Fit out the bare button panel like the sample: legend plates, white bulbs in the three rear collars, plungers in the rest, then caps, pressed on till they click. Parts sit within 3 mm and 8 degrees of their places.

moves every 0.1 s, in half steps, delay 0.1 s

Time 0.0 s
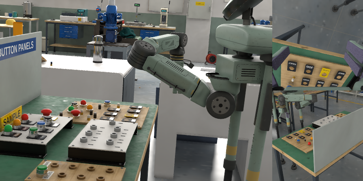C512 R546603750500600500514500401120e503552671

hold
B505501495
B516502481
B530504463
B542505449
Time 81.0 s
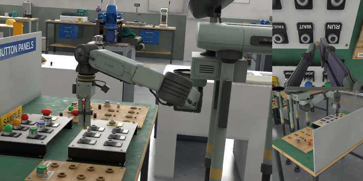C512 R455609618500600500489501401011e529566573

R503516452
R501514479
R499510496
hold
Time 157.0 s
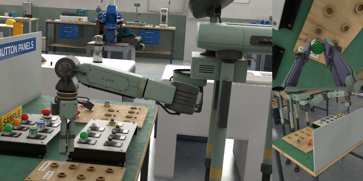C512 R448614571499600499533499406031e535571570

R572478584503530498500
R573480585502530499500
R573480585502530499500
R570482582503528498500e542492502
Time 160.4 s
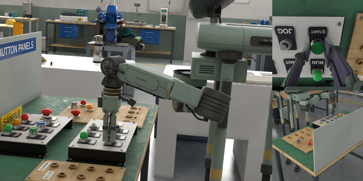C512 R479617607500600500489500401031e558575568

hold
hold
R500502500500500500515
hold
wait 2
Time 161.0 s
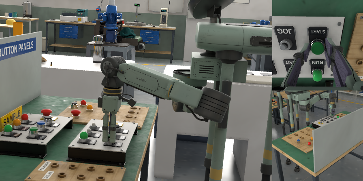C512 R479617607500600500489500401039e558575568

hold
hold
R500490500
R500474500
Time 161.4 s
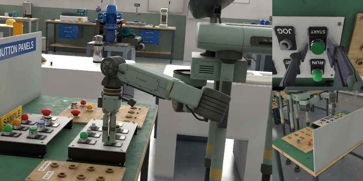C512 R479617607500600500489500401046e558575568

R496462514
R490458542e469462506
R483466569e451456509
R477482593e432460511
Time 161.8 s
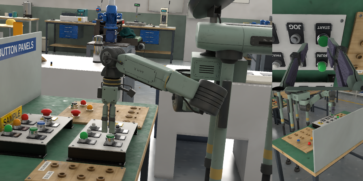C512 R477609613500600500489500401046e555570569

R474498605e420464515
R475506610e412464521
R475510610e410464528
R473510611e405466535
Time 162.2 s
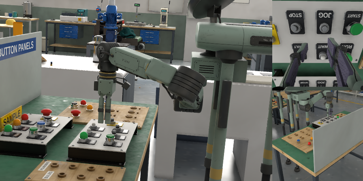C512 R473608633500600499489499401046e538561572

R475510607e398492535
R475510607e389510540
R473510608e396498552
R473510611e393502562
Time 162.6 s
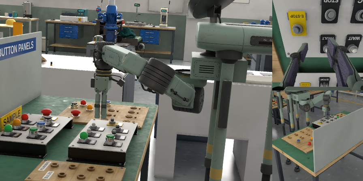C512 R466610660500600499489499401046e515558581

R475510607e397516566
R475510610
R475510607
R473508608e419510587
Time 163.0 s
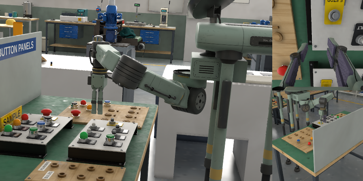C512 R461612683500600499489499401046e493558596

R472510606e422528588
R472512609503500500500
R473510608
R475508607
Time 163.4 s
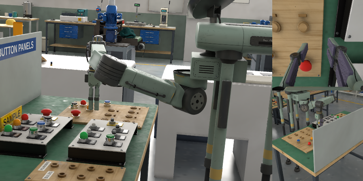C512 R455615707501600499489500401046e476561617

R474510605
R473510608
R473510608
R472510604
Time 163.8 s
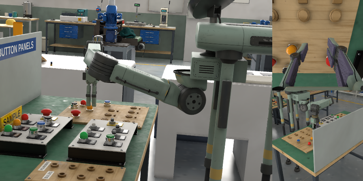C512 R450616728501600499489499401046e467561640

R476512588
R481514569
R487512538
R494506515
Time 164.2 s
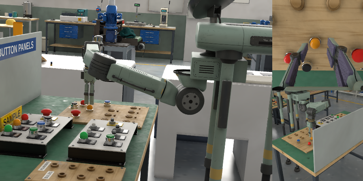C512 R446619748501600499489499401046e465564660

hold
hold
R499512498
R499526498
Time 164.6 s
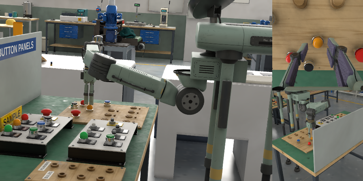C512 R445620750500600500489500401046e465565662

R499534498
R499530498
R500516500
hold
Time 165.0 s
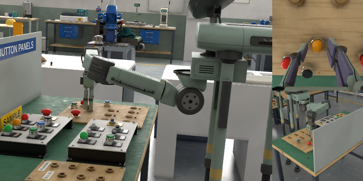C512 R445626749500600500489500401046e464568661

hold
R500500500500500500460
R500500500500500500460
R500500500500500500460
R500500500500500500461
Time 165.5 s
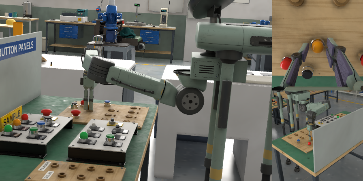C512 R445626750500600500489500401039e464568661

hold
hold
hold
hold
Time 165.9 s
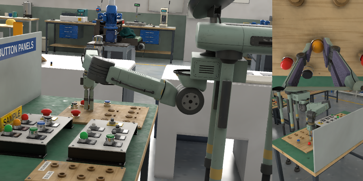C512 R445626750500600500489500401026e464568661

R500498500
R500490500
R500476497
R501460476
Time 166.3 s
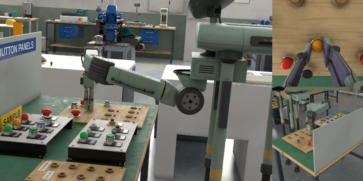C512 R445626750500600500489500401026e464568661

R506450449
R509460421
R510472400
R511484394
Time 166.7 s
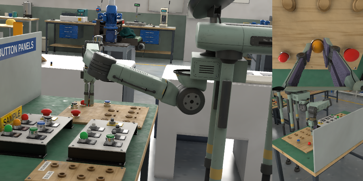C512 R446617739499600500489500401026e466563651

R511488392
R511490392
R511490389
R510492387e544496401
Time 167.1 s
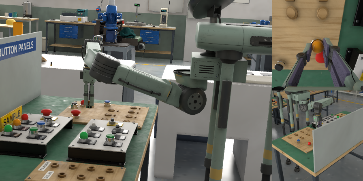C512 R448614716499600501489501401026e471561629

R511492392
R511492392
R511492392
R511490389
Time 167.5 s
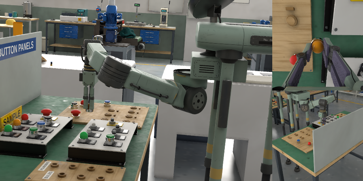C512 R451612693499600501489501401026e481561608

R511490392
R511492392
R513492390
R511490394
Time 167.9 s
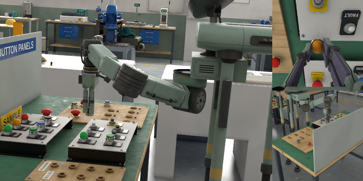C512 R453610669500600501489501401026e496565590

R509492393e585492450
R510494390e593478457
R511496394e583496463
R509504411e563514470
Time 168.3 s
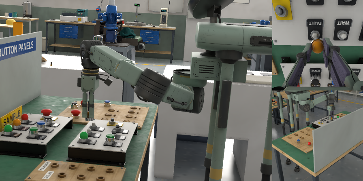C512 R456608645500600501489501401026e515565578

R507514428
R505520461
R502524486
R500516500
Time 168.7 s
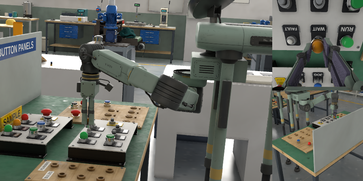C512 R457609630500600501489501401026e525569573

hold
hold
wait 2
R500502500
R500504500
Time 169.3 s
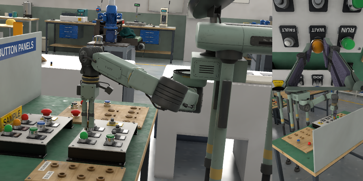C512 R458612630500600500489500401026e525570573

R500508500
R500508500
R500510500
R500508500
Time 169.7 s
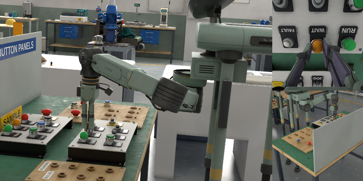C512 R458614630500600500489500401026e525570573

hold
R500502500
hold
hold
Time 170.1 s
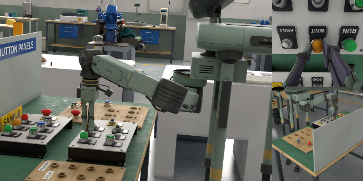C512 R458615630500600500489500401026e525571572

R500506500
R500514500
R500516500
R500514500
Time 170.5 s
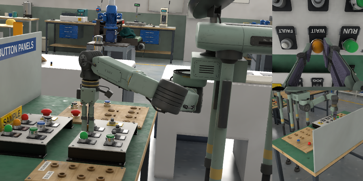C512 R458616630500600500489500401026e525572572

R500518500
R500522500
hold
hold
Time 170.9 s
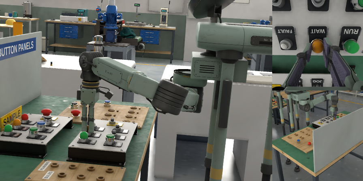C512 R458617630500600500489500401026e525572572

R500514500
R500508500
R500506500
R500502500
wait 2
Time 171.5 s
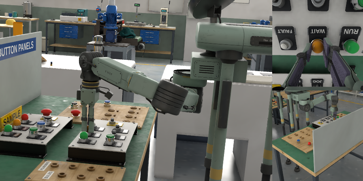C512 R458617630500600500489500401026e526572572

R500502500500500500520
hold
hold
hold
hold
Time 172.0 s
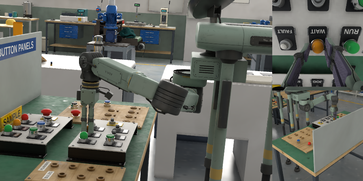C512 R458617630500600500489500401039e526572572

hold
R500488500
R500468500
R500456516
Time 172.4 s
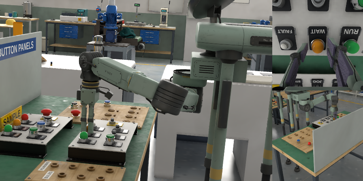C512 R458616630500600500489500401046e526572572

R501454540
R502464567
R504482589
R505498603e439468539
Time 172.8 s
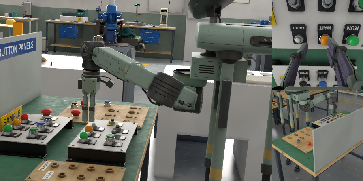C512 R458607637500600500489500401046e521566576

R504506604e437470543
R504510604e433476548
R505512606e433480551
R505510606e432480559
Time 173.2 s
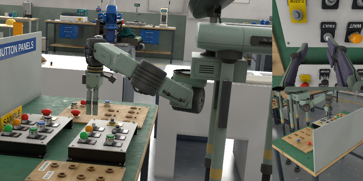C512 R459607660500600499489499401046e506559585

R506510607e429486564
R504510604e423512567
R502512603e423516574
R505512603
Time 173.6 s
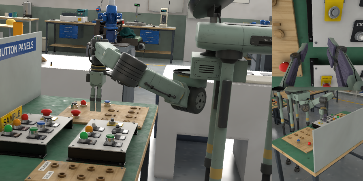C512 R460609681500600499489499401046e490557599

R505510606
R505510606e441512590
R504510604e443526592
R504510604e453518596
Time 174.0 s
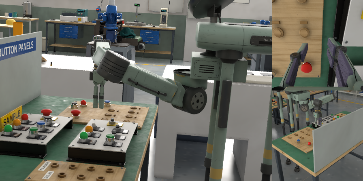C512 R461612707500600499489499401046e476558618

R506510605e465506597
R505510603e475500597
R504510604e482500599
R503510607e487502602
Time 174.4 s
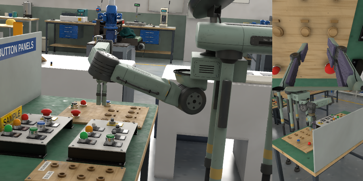C512 R462614729500600499489499401046e468560640

R502510603
R504510604
R504510604
R505512606
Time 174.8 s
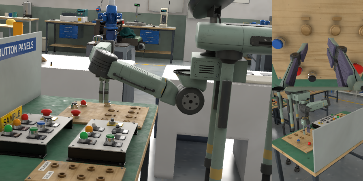C512 R463617752500600499489499401046e466561663

R503514600
R503514587
R501514563
R499510537
